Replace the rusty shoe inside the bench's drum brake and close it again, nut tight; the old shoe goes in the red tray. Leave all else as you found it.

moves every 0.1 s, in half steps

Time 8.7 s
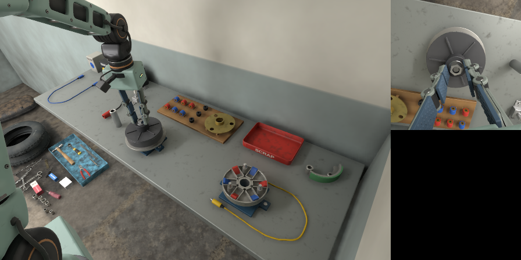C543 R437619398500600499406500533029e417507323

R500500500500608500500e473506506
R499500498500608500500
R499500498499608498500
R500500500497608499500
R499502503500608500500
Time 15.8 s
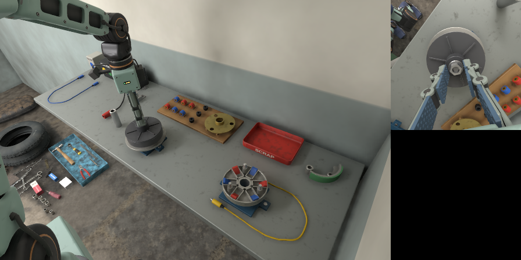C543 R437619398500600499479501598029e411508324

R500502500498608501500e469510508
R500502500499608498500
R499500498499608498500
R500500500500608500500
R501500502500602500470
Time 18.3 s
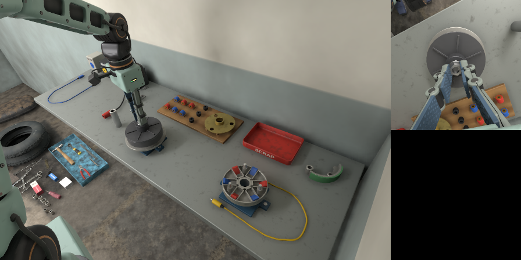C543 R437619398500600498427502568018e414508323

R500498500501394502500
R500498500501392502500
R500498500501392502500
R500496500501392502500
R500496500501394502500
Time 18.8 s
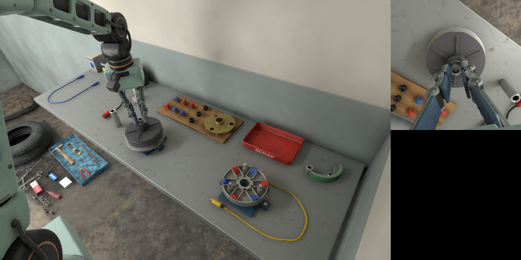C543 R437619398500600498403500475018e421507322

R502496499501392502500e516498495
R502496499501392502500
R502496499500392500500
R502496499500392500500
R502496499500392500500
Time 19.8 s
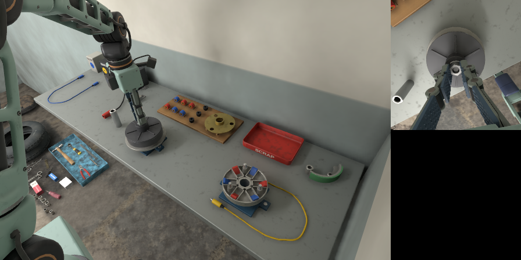C543 R437619398500600499565499424018e432507320

R502496499500396500500e513500499
R502496499500410500500
R502496499500432500511
R502496499500460500500
R500500500
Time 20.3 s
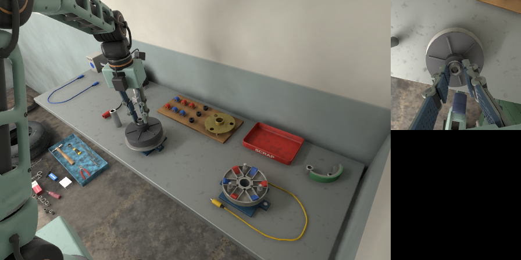C543 R437618398500600499599499485029e435507319

R498502501498498501500
hold
R500500500500500500500
hold
hold
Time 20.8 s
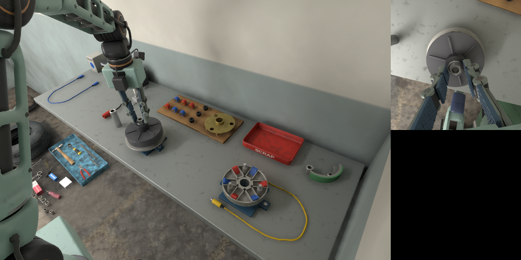C543 R437618398500600499599500486029e435507320

hold
R500500500500528500500
R500500500500560500500
R499500498500584500500
R499500498500596500500
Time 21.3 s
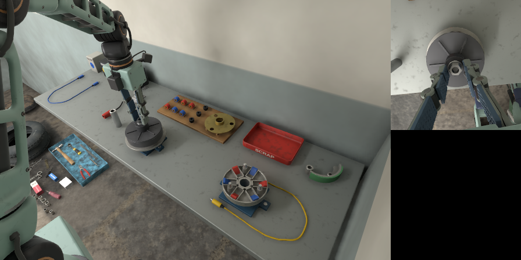C543 R437618397500600498581499442029e433507320

R500500500500602500500
R500500500500606500500
R500500500500606500500e473498503
R500500500500604500500
R498500501500606500500
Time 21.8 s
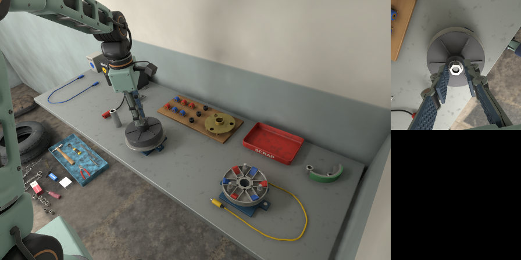C543 R437618398500600499497499400029e427506320

R500500500499604498500
R500500500499604498500
R500500500500606500500
R500500500500606500500
R500500500500606500500
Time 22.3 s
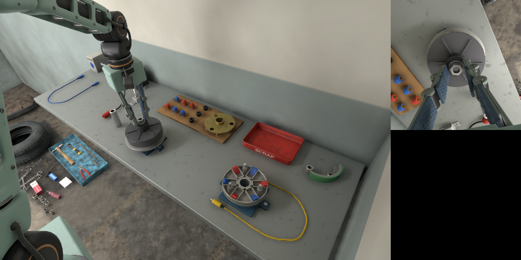C543 R437618398500600499415500448029e423506321

R500502500500604500500e474504505
R500502500500606500500
R498500501500606500500
R500500500500604500500
R500500500498604501500
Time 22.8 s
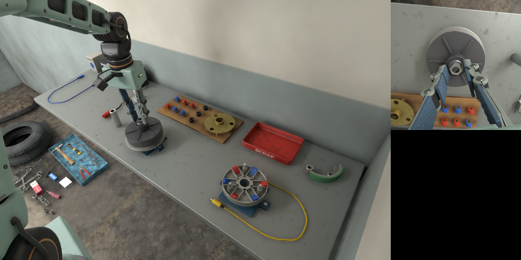C543 R437618398500600499409501542029e417507322

R500500500498606501500
R500500500500606500500
R500500500500606500500e472504504
R500500500499606498500
R500502500499604498500
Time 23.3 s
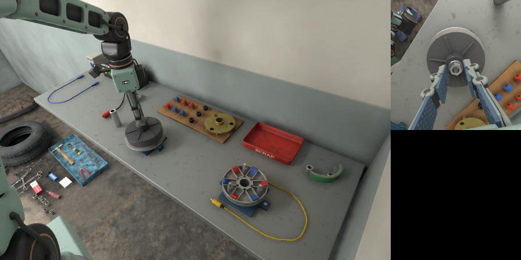C543 R437618398500600499485501599029e411508324

R500502500500606500500
R500500500500606500500
R500500500498606501500
R500500500498604501500e468512509
R502502499499606498500
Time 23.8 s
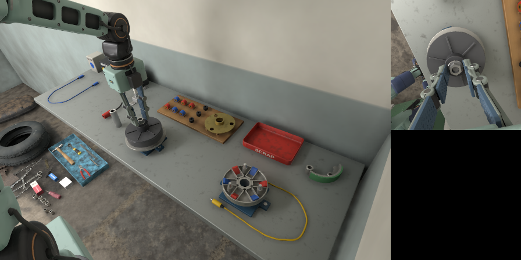C543 R437618398500600499574501567029e404511326

R499500498499606498500
R500500500500608500500
R501500502500600500470
R500502500497572499500
R500502500499542498500
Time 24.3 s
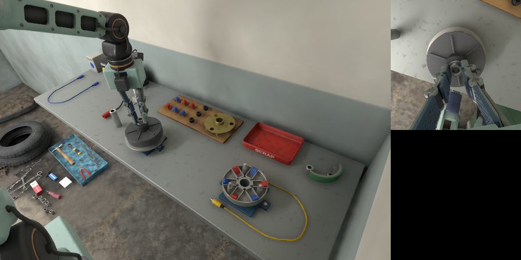C543 R437618398500600498600500491020e396514328

R500500500500518500500
R500500500500506500500
hold
hold
hold
hold
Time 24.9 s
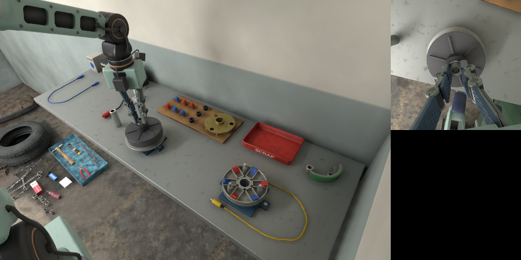C543 R437618398500600499599500486018e396515328

R500500500500470500500
R500500500500436500500
R500500500501412502500
R500500500501398502500e527486490
R500498500501394502500
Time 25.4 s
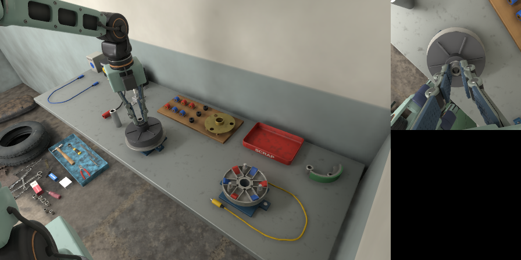C543 R437618398500600498585500553018e401512327

R500498500501388502500
R500498500501390502500
R500498500501392502500
R500498500501392502500
R500498500501390502500
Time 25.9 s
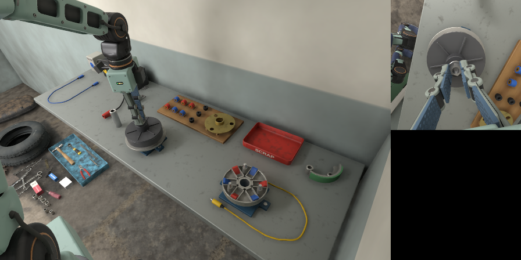C543 R437618398500600498498502600018e409509324

R500498500501392502500
R500498500501392502500
R500498500501388502500e520494494
R500498500501390502500
R500496500500392500500
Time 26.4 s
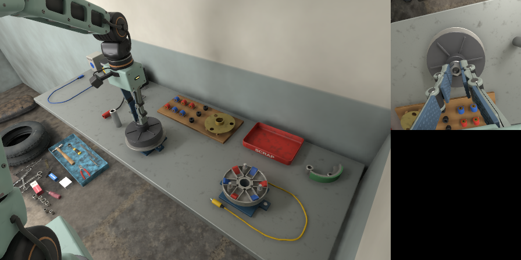C543 R437618398500600498413501550018e415507323

R500496500501390502500
R500496500501388502500
R500496500501392502500
R500496500501390502500
R500496500502390499500
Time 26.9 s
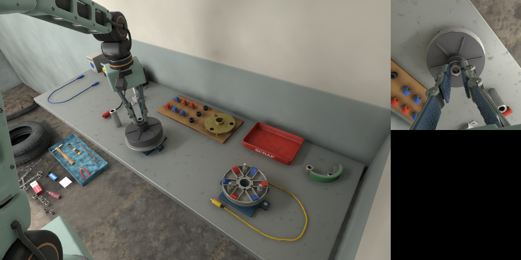C543 R437618398500600498413499451018e422507322

R500496500502392499500
R500496500501390502500e514500496
R500496500501390502500
R500496500500390500500
R500496500500388500500
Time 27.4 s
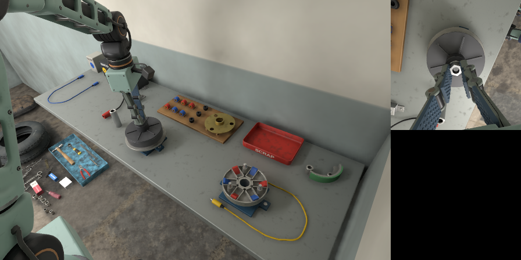C543 R437618398500600498497498400018e426507321

R500496500500390500500
R502496499500390500500
R502496499500392500500
R502496499500388500500
R502496499500394500500
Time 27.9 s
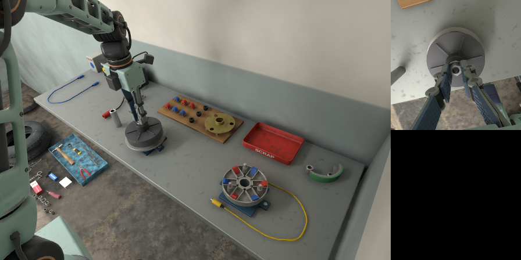C543 R437618398500600499584499446018e432507320

R502496499500408500500
R502496499500430500511
R502496499500460500500
hold
hold
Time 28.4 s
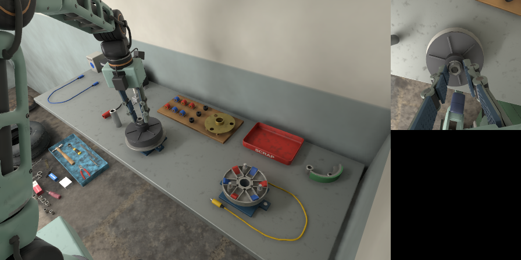C543 R437618398500600499599500486029e436507319

hold
hold
R500502500500528500500e488498503
R500502500500560500500
R498500501500584500500
R500498500500598500500
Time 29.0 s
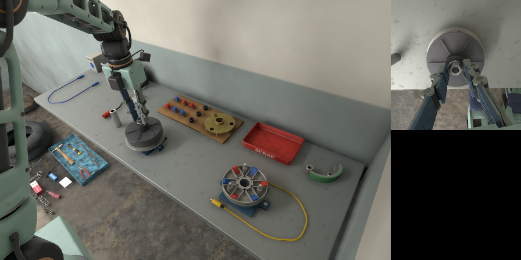C543 R437618398500600499586499450029e433507320

R500498500500604500500
R500500500500604500500
R500502500500604500500
R500500500500604500500
R499500498500606500500e474500505
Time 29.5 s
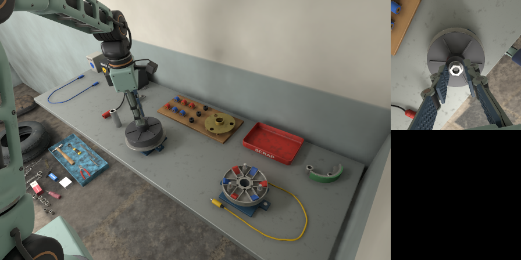C543 R437618398500600499507499400029e428506320

R500500500500606500500
R498500501500606500500
R500500500500604500500
R500500500500602500500
R500500500498604501500
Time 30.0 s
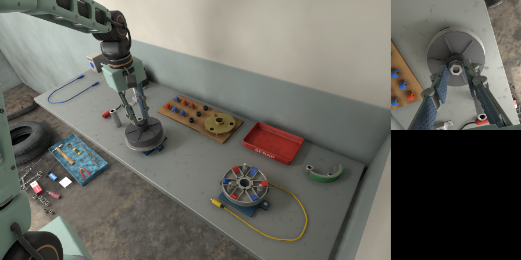C543 R437618398500600499420500439029e423506321

R500500500498606501500
R500502500500604500500e474502505
R500500500500604500500
R500500500500606500500
R500500500499606498500
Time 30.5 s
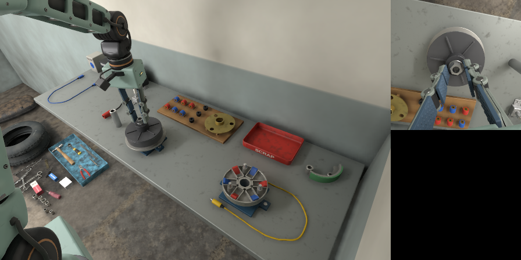C543 R437618398500600499406500533029e417507322

R499500498497604499500
R498500501500604500500
R501502502500604500500
R500502500500606500500e471508507
R500500500500606500500
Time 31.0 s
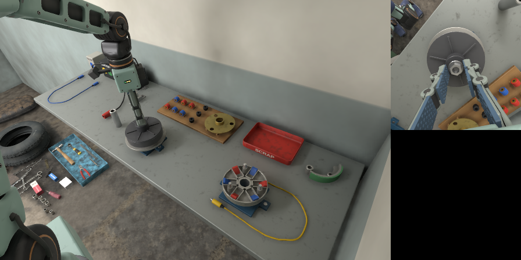C543 R437618398500600499475501597029e411508324

R499500498500606500500
R500500500498604501500
R500500500498604501500
R500500500499606498500
R500502500499606498500e463514509
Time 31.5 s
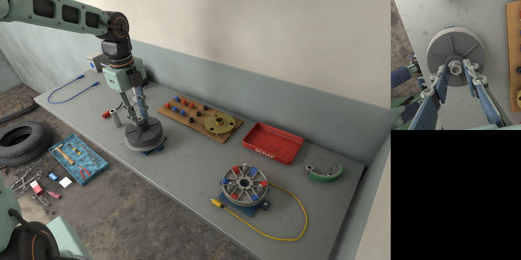C543 R437618398500600499568501573029e404510325

R500502500500604500500
R500500500500604500500
R502500499497598499470
R500502500497572499500
R498500501500542500500
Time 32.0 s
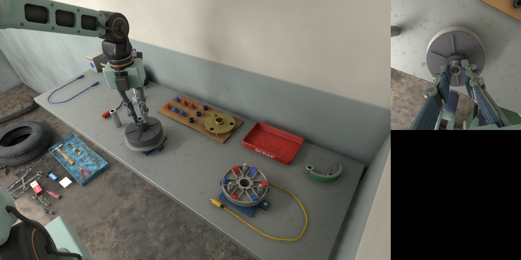C543 R437618398500600498600500494020e397514328

R500500500500518500500
R500500500500504500500
hold
hold
R500500500500470500500
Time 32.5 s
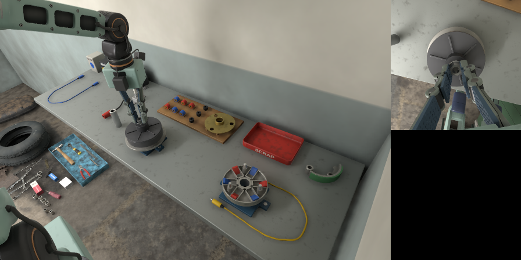C543 R437618398500600499599500486018e396514328

R500500500500440500500
R500500500500416500500
R500498500501400502500
R500498500501394502500e527486490
R500498500503390501500
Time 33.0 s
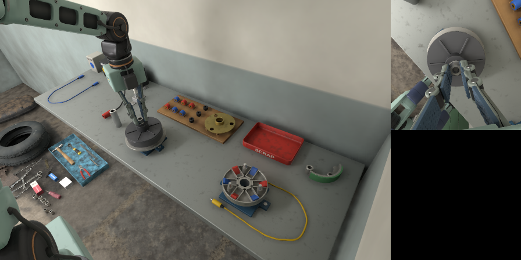C543 R437618398500600498580501560018e402511326

R500498500501390502500
R500498500501390502500
R500496500501394502500
R500496500501392502500
R500496500501392502500
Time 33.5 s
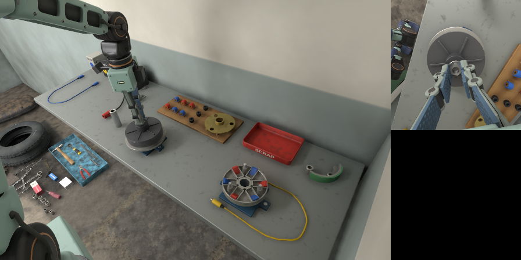C543 R437618398500600498491502600018e410508324

R500496500501392502500
R500496500501390502500
R500496500501392502500e517496494
R500494500500390500500
R500494500500392500500
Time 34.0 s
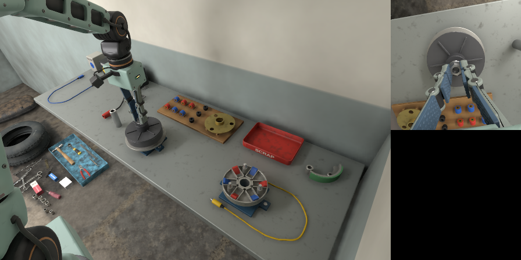C543 R437618398500600498411501545018e416507322

R500494500501392502500
R500494500501392502500
R502494499501394502500
R502494499501392502500
R502494499500392500500
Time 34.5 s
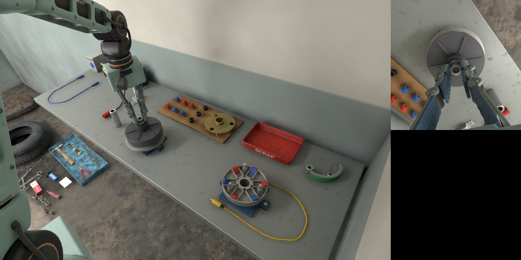C543 R437618398500600498415499448018e422507321

R502494499500394500500
R502492499501392502500
R502492499501394502500e513496494
R502492499500410500500
R502492499502432499500
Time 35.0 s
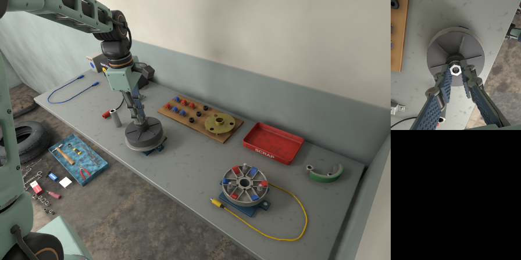C543 R437617398500600498493498400018e427506320

R502496499500460500500
R497498499
hold
hold
hold
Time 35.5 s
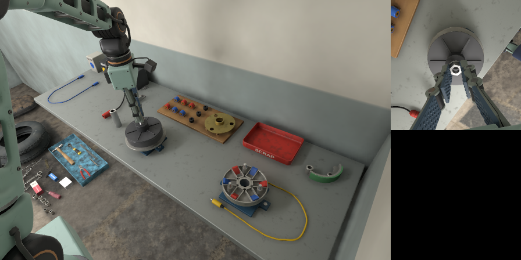C543 R437616398500600498510498401018e428506320

R497490509500498500500
R491478523500492500500
R481482548500484500500
R471494573500478500500
R464500588500474500500
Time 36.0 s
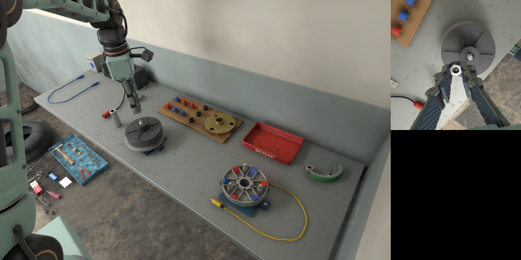C543 R433613407500600498521498402018e428510326

R461502592502472499500
R462508589503470501500
R468522580503472501500
R478550557503482501500
R487576532
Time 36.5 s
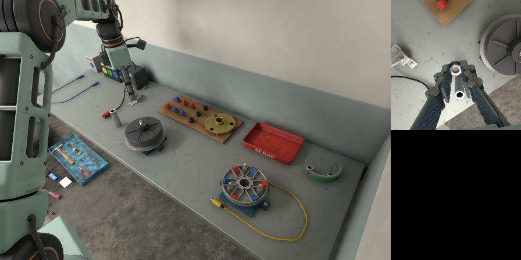C543 R424619429500600498544498410018e426526344

R497590514
R500584504
R502568499
R502546499e495514510
R502530499
